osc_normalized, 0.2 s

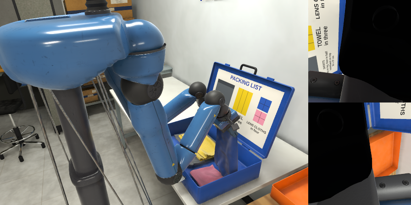R 511 -117 296, 51 1 -86, 86 0 51, 2. L 510 -2 296, 52 0 -86, -86 0 -52, 2. Base. Camera -82 -726 850, 32 84 -43, 92 -38 -7

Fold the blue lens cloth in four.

[0.044, 0.001, -0.035, 0.000, 0.013, 0.001, 0.94, 0.044, 0.000, -0.031, 0.000, 0.019, 0.000, 0.93, 0.000, 0.000, 0.000]
